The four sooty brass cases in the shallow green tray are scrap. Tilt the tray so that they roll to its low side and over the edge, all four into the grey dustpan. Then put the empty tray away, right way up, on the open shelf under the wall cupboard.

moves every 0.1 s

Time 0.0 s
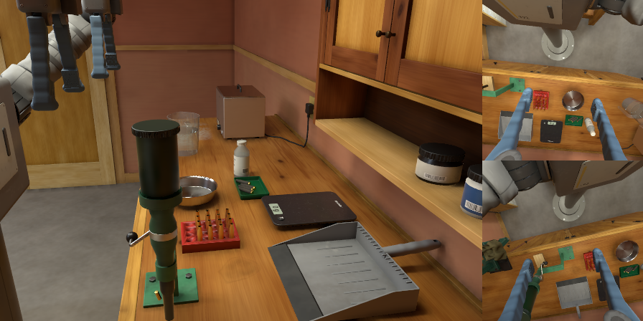C520 R430531402500600500489500599124e430503328 L424531476500600500489500599124e398498548

L500500500500500500484
L503502500501498500500
L508506501502496500500
L517514503505491500500
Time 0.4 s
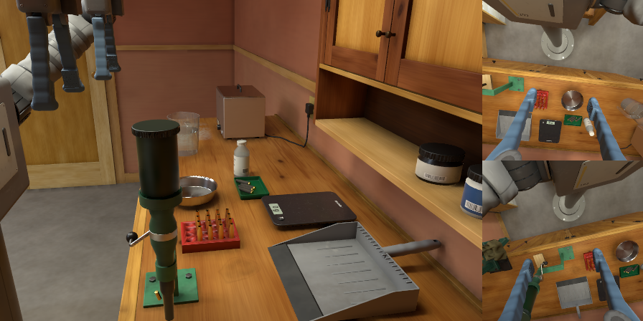C520 R429531402500600500489500599124e430503328 L426532476500600501486499599108e398498548

L528523505508486500500
L539532507511480500500
L548539508513475500500
L554544510515472499500
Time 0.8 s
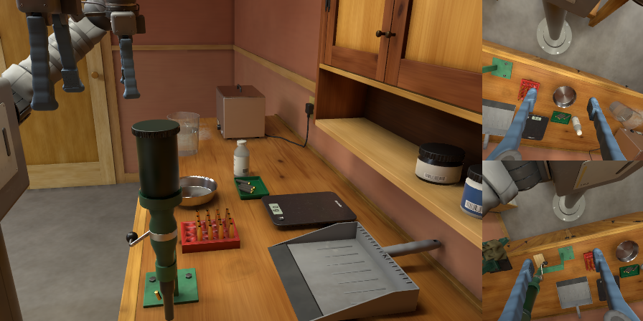C520 R429531402500600500489500599124e430503328 L438542478498599513465487593108e403498543

L556546512516470497500
L556547514517470495500
L556547515517471494500
L556548517517472493500e533518469
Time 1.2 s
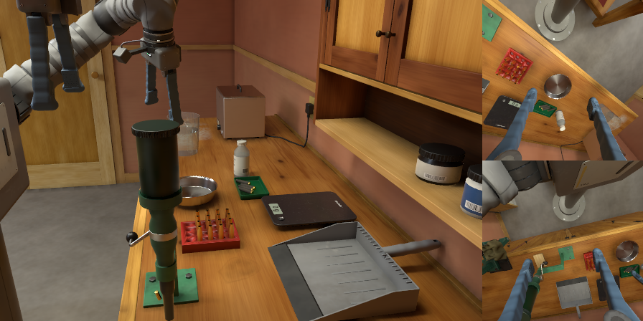C520 R429531402500600500489500599124e430503328 L456557482494595529436474573108e412501534

L556548518517472492500e533521468
L555548520518473490500e533525468
L555548522518473489500
L554547524518474488500
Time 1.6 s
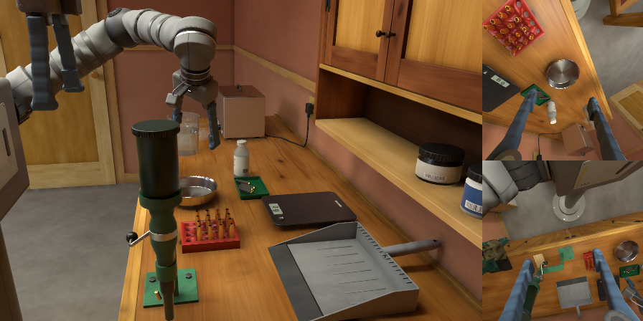C520 R429531402500600500489500599124e430503328 L473572488491589545416469544108e423508523

L553547526518475487500
L552547527518476486500
L552547528518477485500
L552547529518478485500
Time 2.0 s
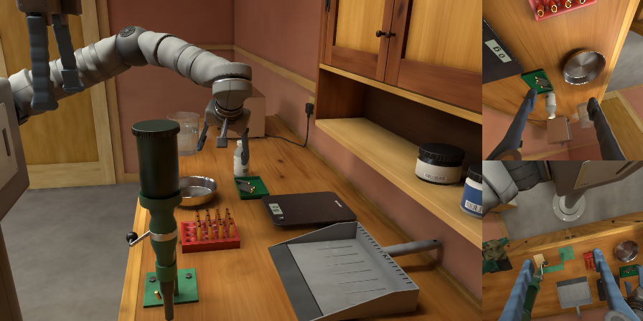C520 R429531402500600500489500599124e430503328 L490587497488580559404476514108e432519511

L551547530518479484500
L548544529517481484500
L544541527516483485500
L535532522513487487500
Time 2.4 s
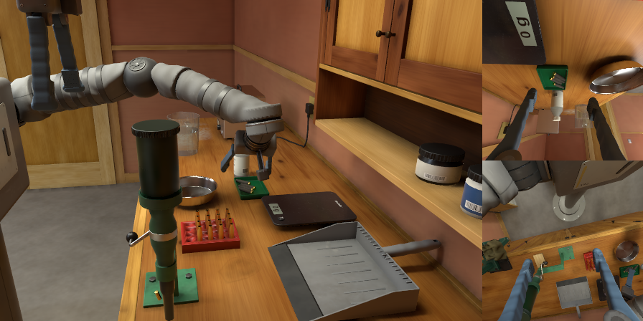C520 R429531402500600500489500599124e430503328 L503599505486571569401489491108e439536497

L525523516510491490500
L516513510507495493500
L509508506
hold
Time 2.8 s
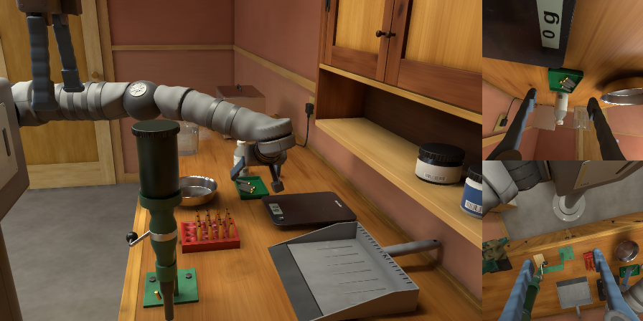C520 R430531402500600500489500599124e430503328 L510606509486566574402499482108e441549487

L503502501
hold
hold
hold
L500501500
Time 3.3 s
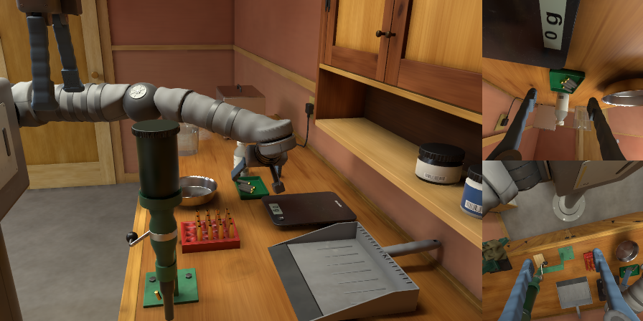C520 R429531402500600500489500599124e430503328 L510606510486566574402500482108e441550486

L500504502
L499508504
L498515507
L497522510
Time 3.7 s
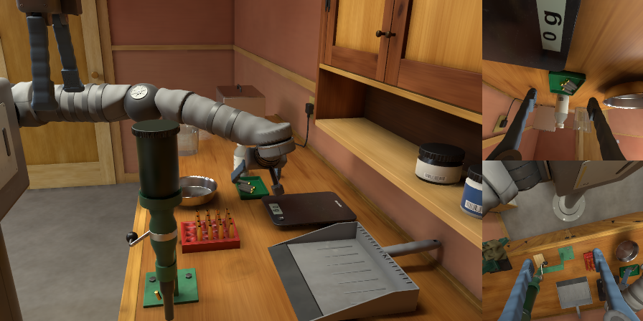C520 R429531402500600500489500599124e430503328 L510609511486566574402500482108e441550488

L497526511500501500500
L497527511
L497523510
L498519508
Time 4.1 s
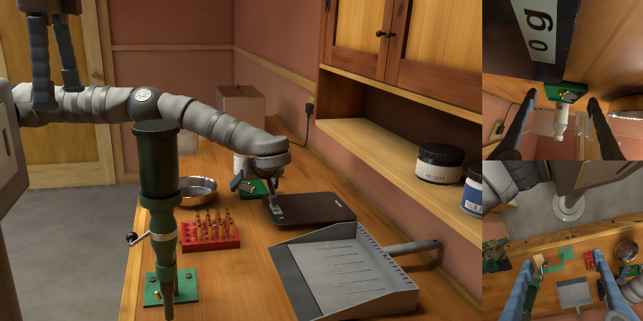C520 R429531402500600500489500599124e430503328 L509616514487565574401500483108e441553492

L499514506
L500510504
hold
hold
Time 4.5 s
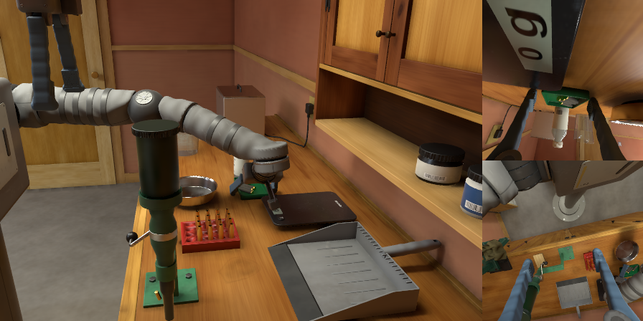C520 R430531402500600500489500599124e430503328 L509620516487565574401500483108e441555493

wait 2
L499500500500500500473
hold
L500500500
hold
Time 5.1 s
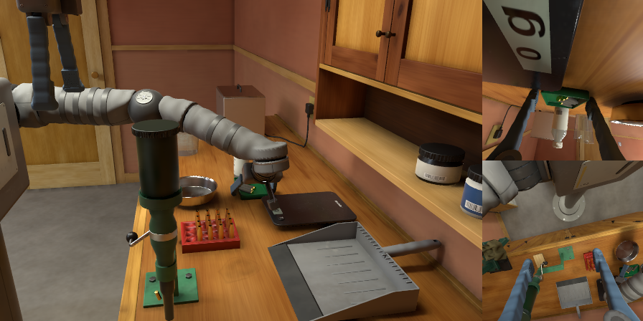C520 R429531402500600500489500599124e430503328 L509620516487566574401500483090e441555494

hold
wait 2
L500500500500500500496
hold
hold
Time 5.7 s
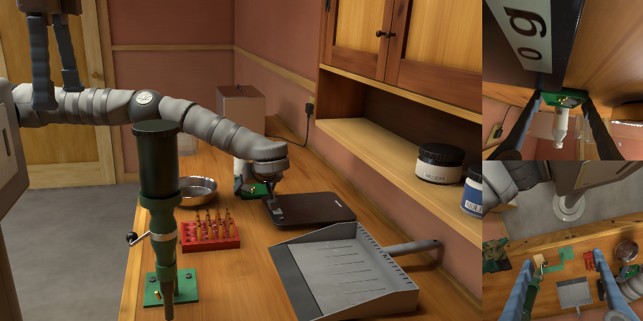C520 R429531402500600500489500599124e430503328 L509620516487566574401500483084e441555493

hold
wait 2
L500497500
L500493500e500497506
L500484499
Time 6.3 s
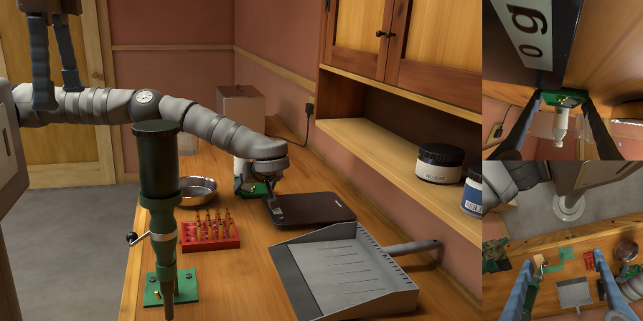C520 R430531402500600500489500599124e430503328 L509619516487566574401500483084e441555494

L500475496
L502465491500501500500
L503459484500503500500
L505459472500507500500
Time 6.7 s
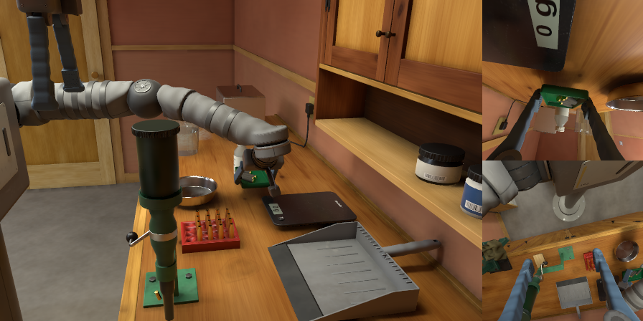C520 R430531402500600500489500599124e430503328 L510608513489566574401500485084e441549494

L507463460500512500500
L509472447500517500500
L511480438500521500500
L513486432500523500500
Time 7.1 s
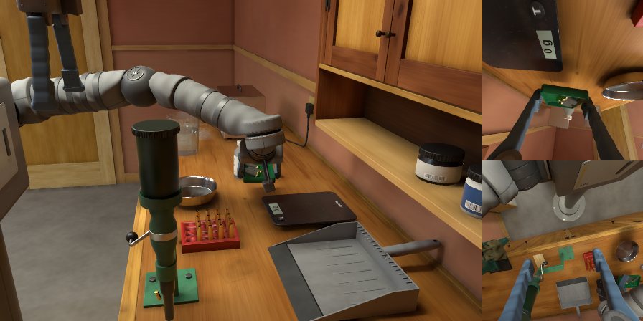C520 R429531402500600500489500599124e430503328 L513599496503566575400500504084e440540489

L514488429499524499500
L514489427496524498500
L515490427492523496500e497492486
L515490427488522495500
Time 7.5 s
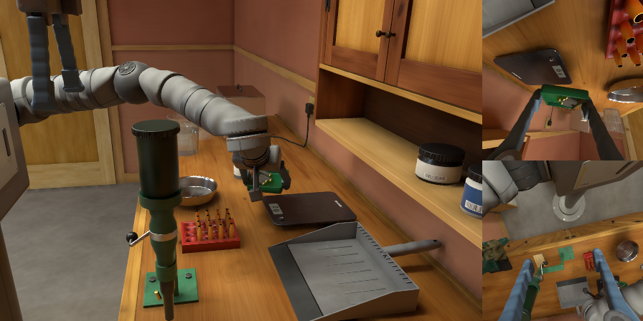C520 R429531402500600500489500599124e430503328 L517596473523569569404503529084e438537481

L516490426484522494500
L517490426480521494500
L517490426477521494500
L517490426476520495500
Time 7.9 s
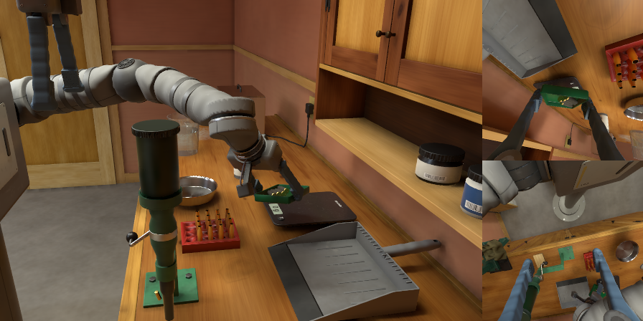C520 R429531402500600500489500599124e430503328 L522593449541579545414517548084e438535480

L517489426476519496500e502509500
L515489431478518497500
L513491439480516498500
L511493453485512499500
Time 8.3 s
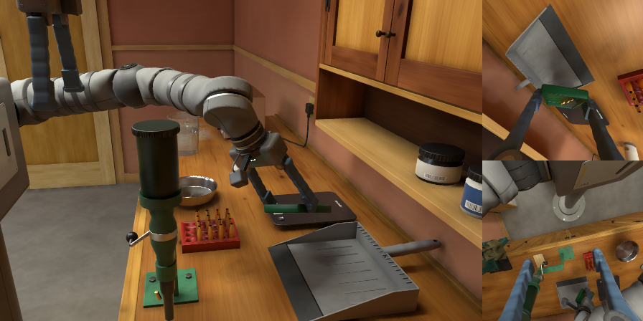C520 R430531402500600500489500599124e430503328 L526590430549585520424530557084e438538478

L508495467489509499500
L505498481
hold
hold
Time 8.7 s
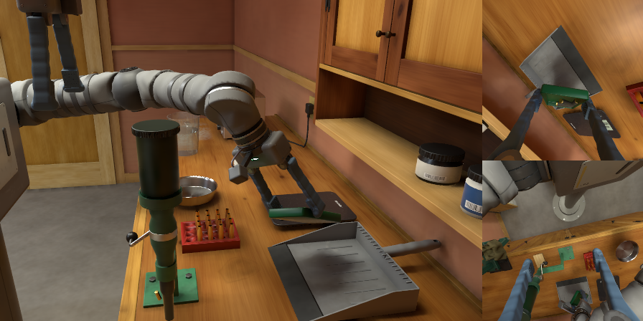C520 R430531402500600500489500599124e430503328 L528589421550586508429536560084e438540476

L501499499499500500500
L500499500
hold
L500500500
L501499499498500500500
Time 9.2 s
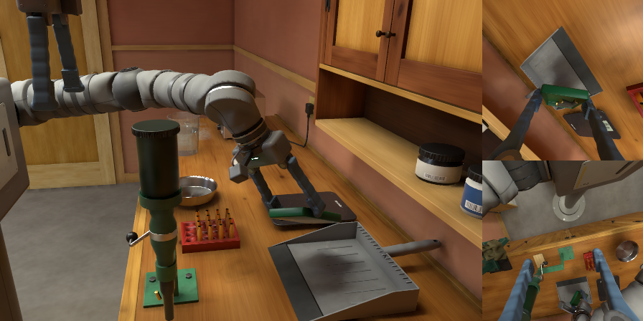C520 R430531402500600500489500599124e430503328 L528589421550586508428537559084e438540477

L502499498495501500500
L504498497490501500500
L506497496485501500500
L509496495480501500500
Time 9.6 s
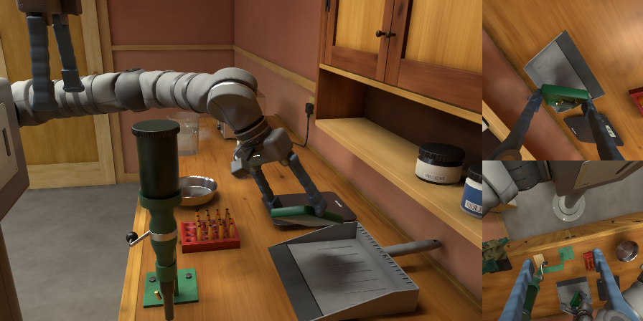C520 R429531402500600500489500599124e430503328 L529588420550586500429542557084e439541480

L511495494477501500500
L514496496475500500500
L515498497474500500500
L516501499473500501500
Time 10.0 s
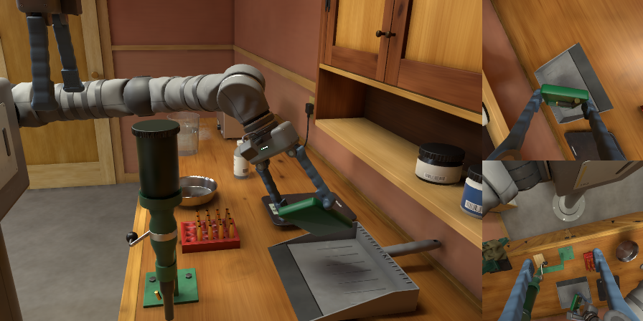C520 R429531402500600500489500599124e430503328 L533587419550584477429554544084e441547490

L516502500473500501500
L516504501473500501500e500539523
L517506502473499501500
L516508503473499501500
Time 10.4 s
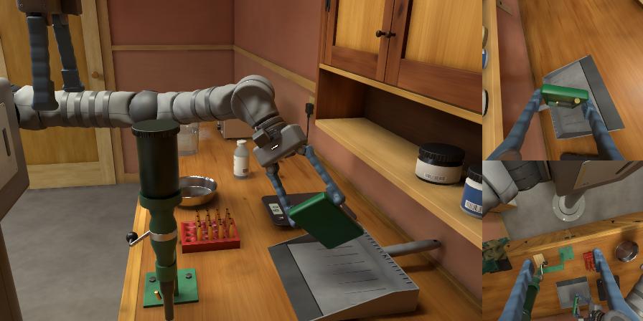C520 R430531402500600500489500599124e430503328 L538589418548574453428564527084e441558497

L516508505473499501500
L513508507474500501500
L511507510475500501500
L508506514476500500500
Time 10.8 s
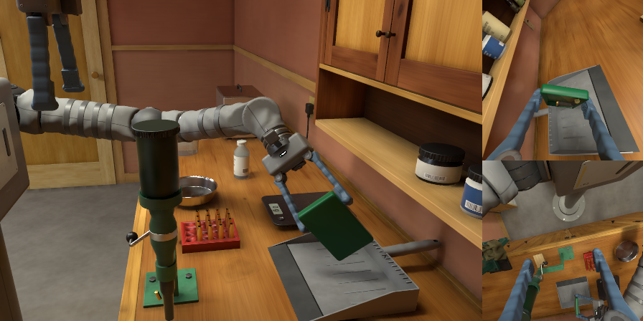C520 R430531402500600500489500599124e430503328 L543591420547559434427567508084e440570501

L505504517476499500500
L503503518478499501500
L501503519479499501500
L501503517480500501500
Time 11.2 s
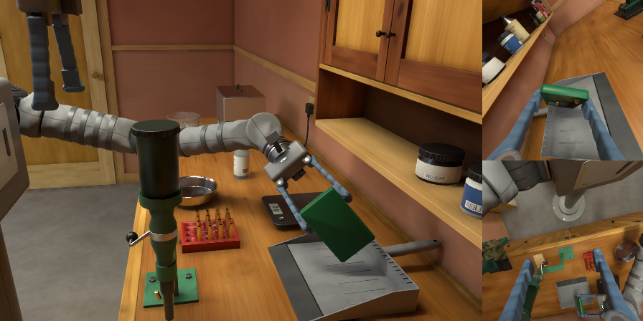C520 R430531402500600500489500599124e430503328 L544592425547541422426566490084e437581506

L501503517481500501500
L501503516482500500500
L501503515483500500500
L501504513484500500500
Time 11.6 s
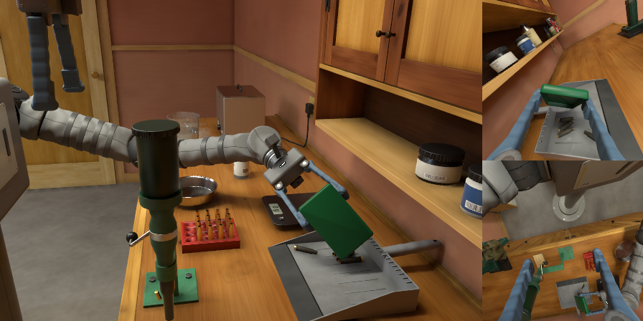C520 R429531402500600500489500599124e430503328 L544593431547525415425563477084e434589507

L501504511486500501500
L500503508489500501500
L500502506492500500500
hold
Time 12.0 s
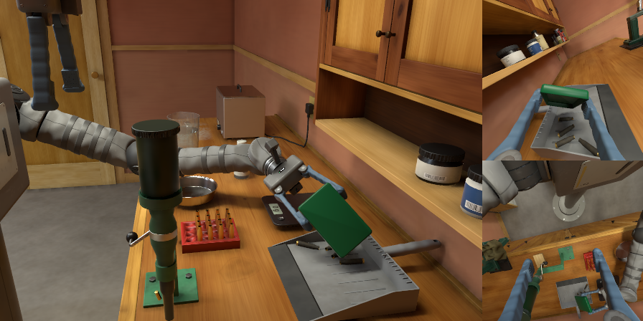C520 R430531402500600500489500599124e430503328 L544594434547514413425558469084e432592506

L500500502498500500500
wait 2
L500500500
hold
L500500500
L500497500501500500500
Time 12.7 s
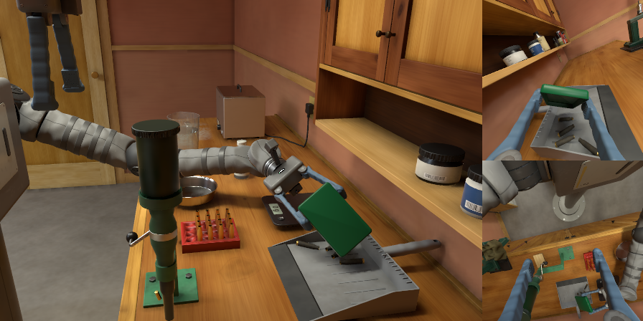C520 R429531402500600500489500599124e430503328 L544595434547512412425558468084e432593506

L499492501503500499500
L496484506507501497500
L491478513510502496500
L484473523515503494500
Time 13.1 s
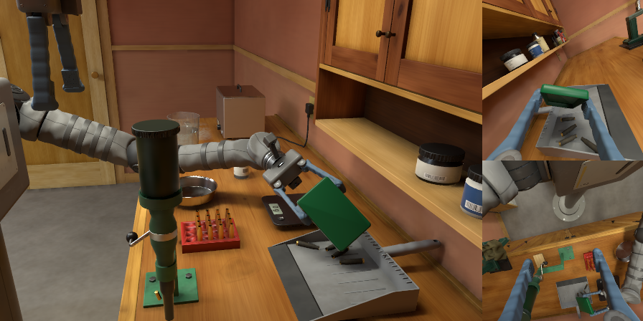C520 R430531402500600500489500599124e430503328 L543591436546516413426561472084e432591510

L478472533520504493500e496484544
L474472541525505491500
L472474545529506489500
L474476545532507488500
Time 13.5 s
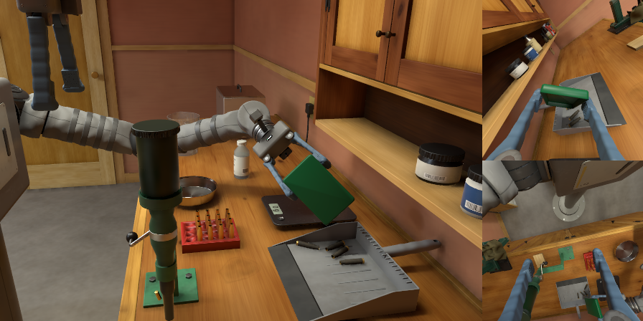C520 R430531402500600500489500599124e430503328 L536582447545533417432573492084e430585525

L477479543534507487500
L481480540536507487500
L484481537536507487500
L488482535536507487500
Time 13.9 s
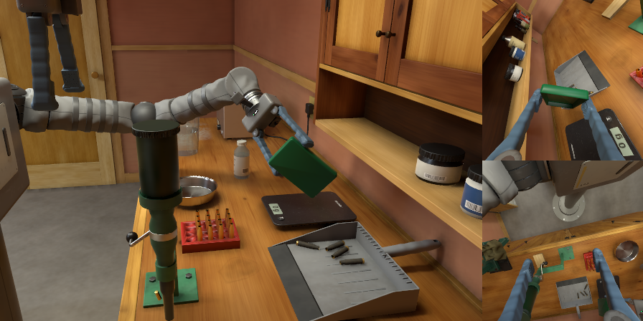C520 R430531402500600500489500599124e430503328 L530576459546553429442579521084e429570537

L490483533536507487500
L493483531536506487500
L494483529536506487500
L496483528536506487500
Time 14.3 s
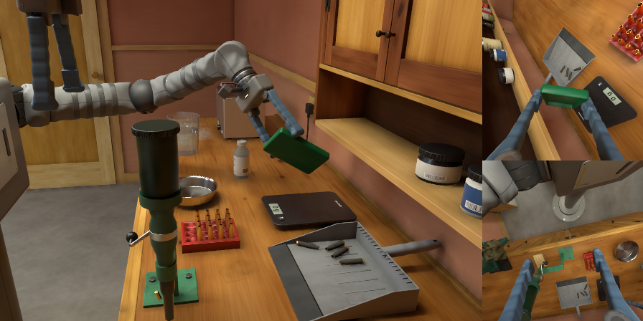C520 R429531402500600500489500599124e430503328 L527570470552572453458569559084e428555542

L497484527536506487500e496460503
L498484527536506487500e496463501
L499484526537506487500
L500483525537507486500
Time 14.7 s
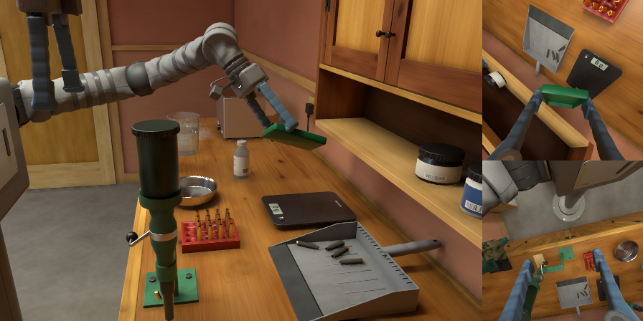C520 R430531402500600500489500599124e430503328 L526565479560577479472545585084e426543543

L500484524536507487500
L500485522533506488500
L500487519529505489500
L501489513522504491500
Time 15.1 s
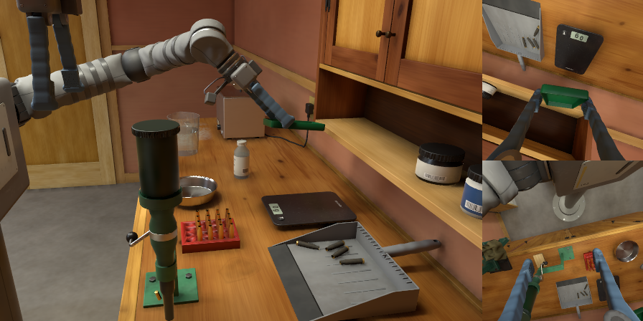C520 R429531402500600500489500599124e430503328 L526560486570571503483513598084e424533543

L501492509516503494500
Le496487499
hold
L499499501502500499500
